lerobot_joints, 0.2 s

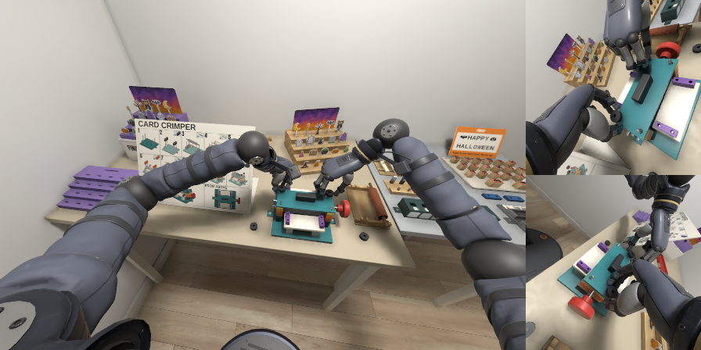R joints 66 26 -49 80 95 -96 -57, 542 -92 114, 0 -1 -100, -27 96 -1, 24, tips 15 27 124, 24 66 126, 6 66 125, -10 40 65, -21 39 59. L joints 66 33 -60 113 52 -84 40, 527 59 114, 0 0 -100, -88 47 0, 26, tips 15 -27 124, 24 -68 125, 6 -67 125, -10 -40 65, -22 -39 59. Torso joints 654. Base. Camera 131 21 522, 72 18 -67, 25 -97 0
{"right_j1.pos": 66.1, "right_j2.pos": 26.4, "right_j3.pos": -48.5, "right_j4.pos": 80.2, "right_j5.pos": 94.7, "right_j6.pos": -95.7, "right_j7.pos": -56.8, "right_grip.pos": 26, "right_thumb_x.pos": 15.0, "right_thumb_y.pos": 26.9, "right_thumb_z.pos": 124.3, "right_index_x.pos": 23.9, "right_index_y.pos": 66.4, "right_index_z.pos": 125.7, "right_middle_x.pos": 6.1, "right_middle_y.pos": 66.4, "right_middle_z.pos": 125.3, "right_ring_x.pos": -10.2, "right_ring_y.pos": 40.1, "right_ring_z.pos": 65.4, "right_little_x.pos": -21.5, "right_little_y.pos": 39.0, "right_little_z.pos": 58.8, "left_j1.pos": 66.0, "left_j2.pos": 33.2, "left_j3.pos": -60.0, "left_j4.pos": 113.1, "left_j5.pos": 52.2, "left_j6.pos": -84.1, "left_j7.pos": 40.2, "left_grip.pos": 27, "left_thumb_x.pos": 14.7, "left_thumb_y.pos": -26.8, "left_thumb_z.pos": 124.1, "left_index_x.pos": 24.0, "left_index_y.pos": -67.5, "left_index_z.pos": 125.2, "left_middle_x.pos": 6.2, "left_middle_y.pos": -67.1, "left_middle_z.pos": 125.2, "left_ring_x.pos": -10.0, "left_ring_y.pos": -39.8, "left_ring_z.pos": 65.2, "left_little_x.pos": -21.5, "left_little_y.pos": -39.0, "left_little_z.pos": 59.1, "t1.pos": 653.6, "forward.pos": 0.0, "left.pos": 0.0, "turn_left.pos": 0.0}

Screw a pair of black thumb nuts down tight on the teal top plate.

{"right_j1.pos": 69.6, "right_j2.pos": 21.9, "right_j3.pos": -50.9, "right_j4.pos": 71.1, "right_j5.pos": 98.5, "right_j6.pos": -104.6, "right_j7.pos": -74.5, "right_grip.pos": 18, "right_thumb_x.pos": 15.0, "right_thumb_y.pos": 32.2, "right_thumb_z.pos": 123.8, "right_index_x.pos": 24.0, "right_index_y.pos": 63.6, "right_index_z.pos": 125.6, "right_middle_x.pos": 6.2, "right_middle_y.pos": 62.7, "right_middle_z.pos": 124.8, "right_ring_x.pos": -10.3, "right_ring_y.pos": 40.7, "right_ring_z.pos": 65.7, "right_little_x.pos": -21.3, "right_little_y.pos": 39.1, "right_little_z.pos": 59.0, "left_j1.pos": 66.5, "left_j2.pos": 29.0, "left_j3.pos": -61.7, "left_j4.pos": 114.4, "left_j5.pos": 42.9, "left_j6.pos": -95.7, "left_j7.pos": 59.4, "left_grip.pos": 22, "left_thumb_x.pos": 14.7, "left_thumb_y.pos": -29.3, "left_thumb_z.pos": 124.0, "left_index_x.pos": 24.0, "left_index_y.pos": -65.5, "left_index_z.pos": 125.1, "left_middle_x.pos": 6.2, "left_middle_y.pos": -65.2, "left_middle_z.pos": 125.3, "left_ring_x.pos": -10.0, "left_ring_y.pos": -39.9, "left_ring_z.pos": 65.2, "left_little_x.pos": -21.3, "left_little_y.pos": -39.1, "left_little_z.pos": 59.1, "t1.pos": 654.2, "forward.pos": 0.1, "left.pos": 0.0, "turn_left.pos": 0.0}
